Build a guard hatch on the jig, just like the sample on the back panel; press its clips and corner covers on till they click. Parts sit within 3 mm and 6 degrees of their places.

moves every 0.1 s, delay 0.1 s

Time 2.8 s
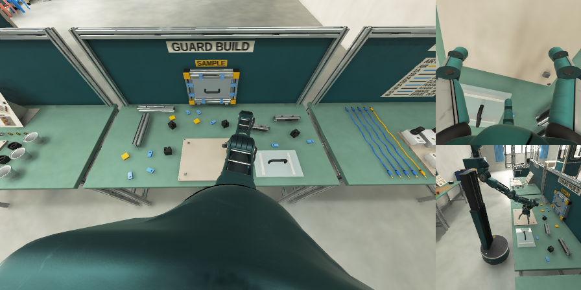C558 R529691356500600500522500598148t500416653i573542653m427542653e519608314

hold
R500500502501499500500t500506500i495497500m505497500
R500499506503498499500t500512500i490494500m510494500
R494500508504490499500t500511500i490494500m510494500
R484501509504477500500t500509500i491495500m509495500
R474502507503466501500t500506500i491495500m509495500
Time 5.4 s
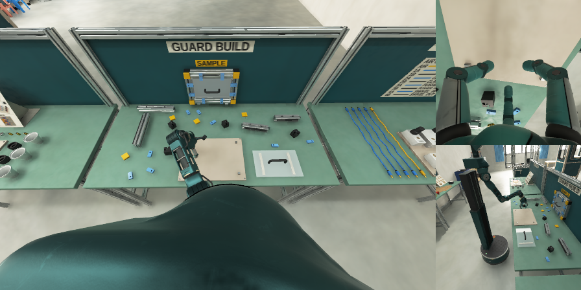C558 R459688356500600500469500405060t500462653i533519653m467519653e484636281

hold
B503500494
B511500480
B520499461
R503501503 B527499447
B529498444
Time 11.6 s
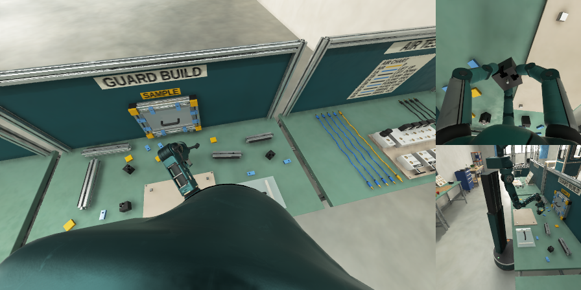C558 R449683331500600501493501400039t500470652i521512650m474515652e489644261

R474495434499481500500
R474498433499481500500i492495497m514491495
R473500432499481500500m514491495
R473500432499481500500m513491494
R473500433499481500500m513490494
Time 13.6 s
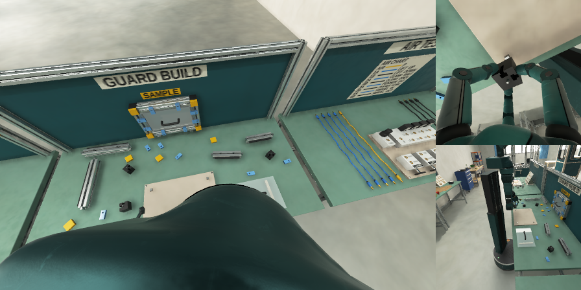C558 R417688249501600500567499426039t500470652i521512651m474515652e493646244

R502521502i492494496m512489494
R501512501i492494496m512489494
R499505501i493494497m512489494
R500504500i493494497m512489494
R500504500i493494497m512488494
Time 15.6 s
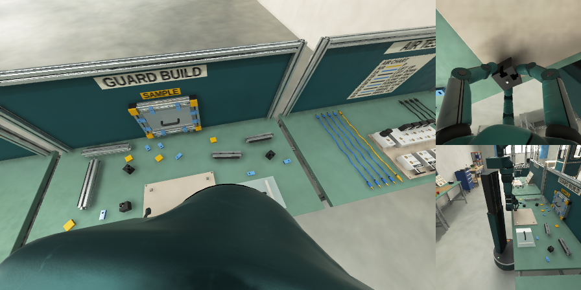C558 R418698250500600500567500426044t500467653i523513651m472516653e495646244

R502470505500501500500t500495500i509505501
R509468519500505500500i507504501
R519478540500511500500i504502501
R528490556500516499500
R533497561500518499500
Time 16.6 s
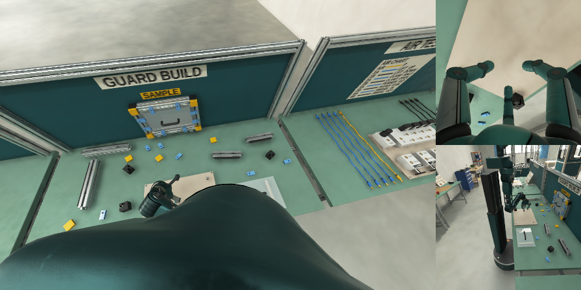C558 R443685293499600498526499403060t500462653i532519652m466519653e503646245

R548501552501521499500
R550501550501521499500
R552501547501520499500
R554500545501519499500
R556500543501519499500
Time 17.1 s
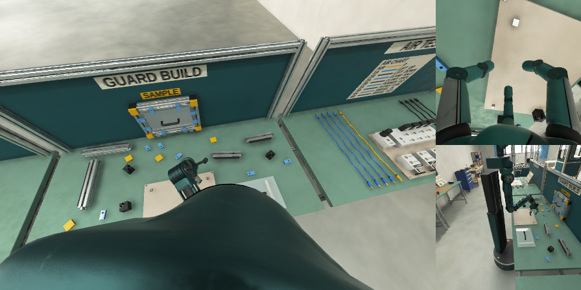C558 R470685320499600499488499401060t500462653i532519652m466519653e500646249

R557500541501518499500
R558501539501516498500
R560501537501515498500
R562501534501515499500
R564501530501514499500
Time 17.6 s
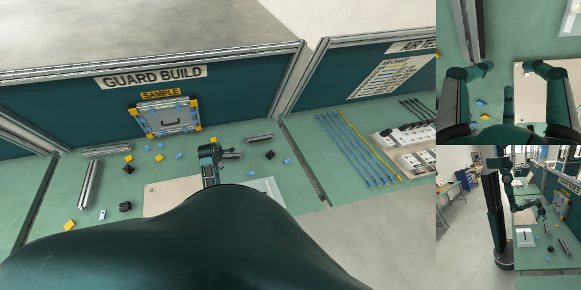C558 R501685341499600499459499409060t500462653i532519652m466519653e501644263

R565501528501513499500
R565502525501512499500
R566502523501512499500
R568502520500511499500
R568502517500510499500
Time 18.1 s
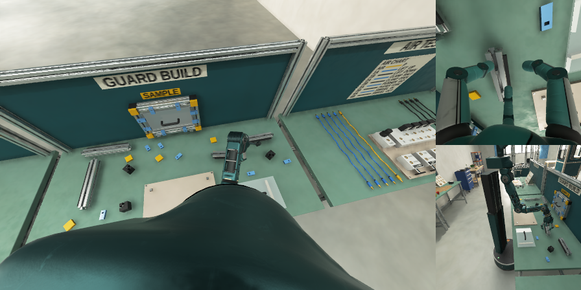C558 R535686354499600500439499421060t500462653i532519652m466519653e511639279

R569503514501509499500
R570505510501509499500
R567506507501508499500
R562508504500507499500
R548509502500505499500
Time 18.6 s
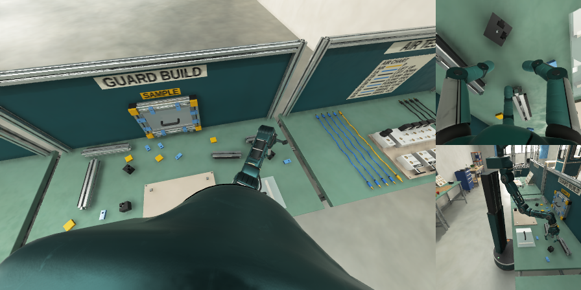C558 R571688360499600500427499432060t500462653i532519652m466519653e529628291

R529508500501503499500
R513507500501502499500
hold
hold
hold
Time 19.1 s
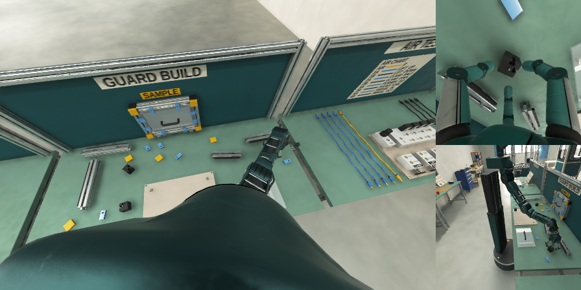C558 R583692360500600500424500435060t500462653i532519652m466519653e534623294

hold
R501512500500499500500
R501523499
R501524499500499500500
R500518500
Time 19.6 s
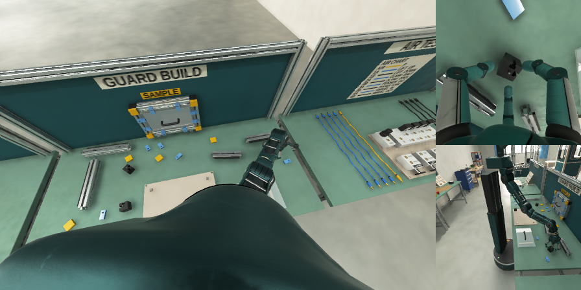C558 R583698360500600500425500434060t500462653i532519652m466519653e535622296

R500510500
hold
hold
hold
Rt500503500i498499500m503498500
Rt500508500i493496500m508495500
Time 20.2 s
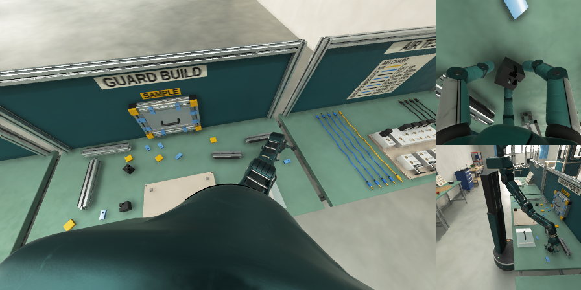C558 R583701360500600500425500434060t500462653i532519652m466519653e536620296

Rt500512500i490494500m511494500
Rt500503499i496498499m504498499
Rt500505498i492495497m508495497
Rt500507497i487493495m513493495
Rt500509497i486492494m514492494
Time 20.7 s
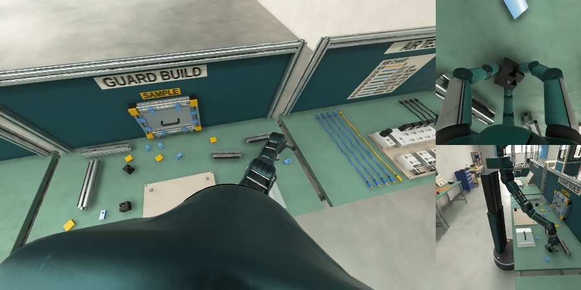C558 R583701360500600500425500434042t500472651i526515652m474515652e536620296

hold
R500499500
R500493500
R500483500
R500465500
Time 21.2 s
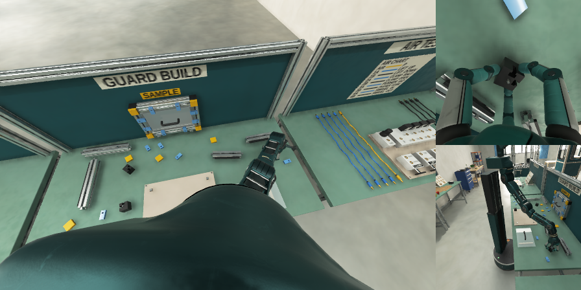C558 R583700360500600500425500434040t500474651i526515652m474515652e535621296

R500451500
R500456500
R499470500
R500485500
hold
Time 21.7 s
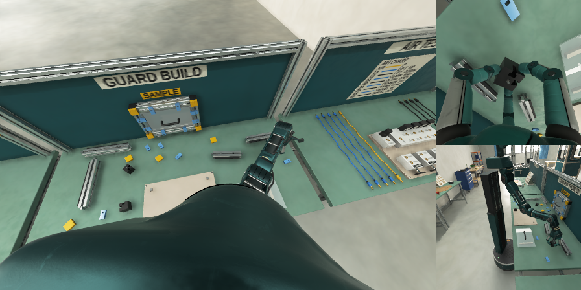C558 R583680360500600500425500434040t500474651i526515652m474515652e533625293

hold
R500499500
Ri486493495
Ri486493495 B495500501
Ri486493495m514493494 B487500504
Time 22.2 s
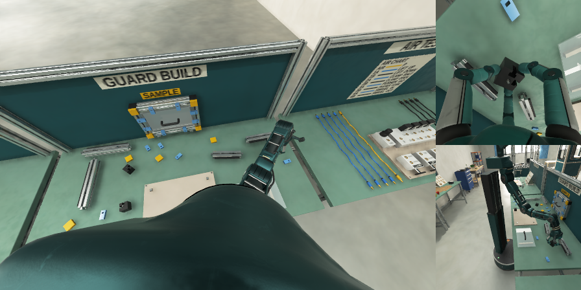C558 R583680360500600500425500434040t500474651i526515652m474515652e533624292

Ri486493495m514493494 B477500506
Ri486493495m514493495 B468500509
Ri486493495m514493495 B460500511
Ri486493495m514493495 B452499513
Rt500505498i486493494m514493494 B445499515
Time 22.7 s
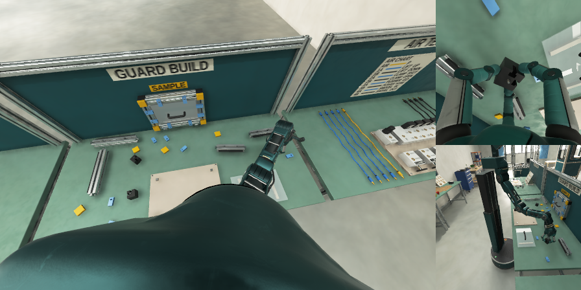C558 R583680360500600500425500434040t500474651i526515652m474515652e534624293

Ri486494494m514493494 B440499516
Ri486494495m514493495 B435499517
Ri486494495m514494494 B432499519
Ri486494495m514494494 B430499519
Ri486494495m514494495 B430499520
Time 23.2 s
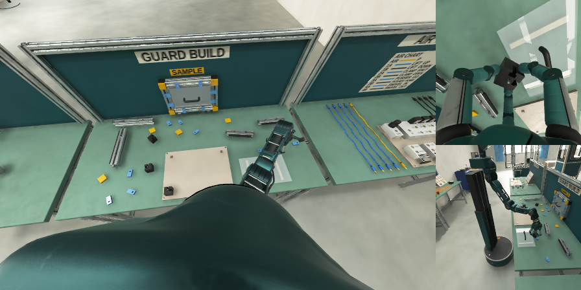C558 R583680360500600500425500434040t500475651i526515652m474515652e534624293

R499500500i486494495m514494495 B430499520
Ri486494495m514494495 B432499519
R501500500i486494495m514494495 B436499518
Ri486494495m514494495 B441499516
Ri486494495m514494495 B446499515
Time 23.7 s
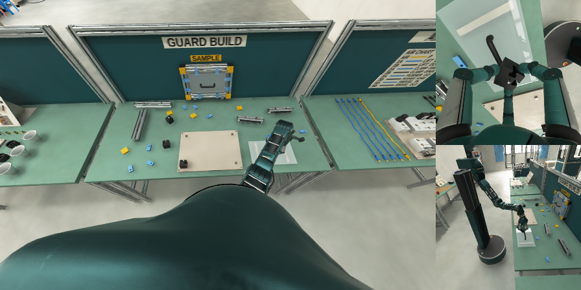C558 R583680360500600500425500434040t500475651i526515652m474515652e534625293

Ri486494495m514494495 B453499513
R500501502i486494495m515494495 B461499510
Ri486494495m515494495 B470500507
Ri486494495m515494495 B479500504
Ri486495495m515494495 B488500503
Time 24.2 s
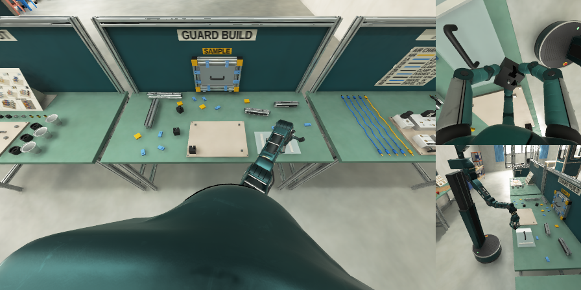C558 R583680360500600500425500434040t500475651i526515652m474515652e534625295

Ri486495495m515494495 B497500504
Ri485495495m515494495 B502500510
Ri485495495m515494495 B505500519
Ri485495495m515494494 B507500530
R498499500i485495495m515494494 B509500541
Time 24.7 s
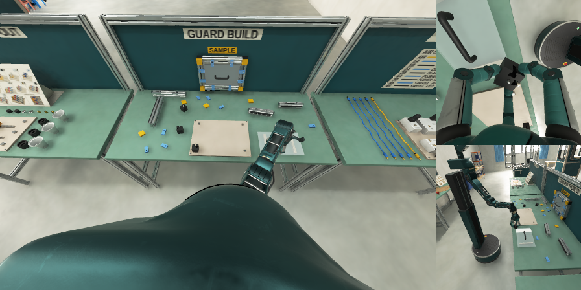C558 R583680360500600500425500434040t500475651i526515652m474515652e533624293

Ri485495494m515494494 B510500550
R499500501i485495495m515494495 B512500558
Ri485495495m515495495 B514501565
R499500502i485495495m515495495 B515501572
Ri485495494m515495494 B516501575
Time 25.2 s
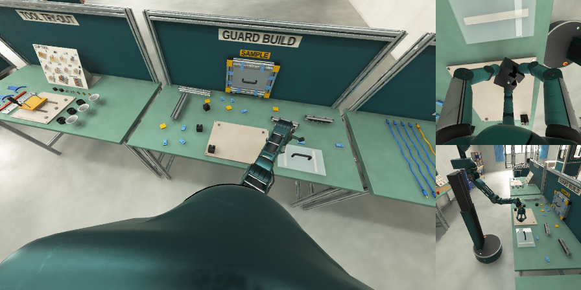C558 R582680360500600500425500434040t500475651i525515652m474515652e533624293

Ri485495494m515495494 B517501578
Ri485495495m515495495 B517501581
Ri485495495m515495494 B517501582
Ri485496495m515495494 B517501581
Ri485495495m515495495 B517501579
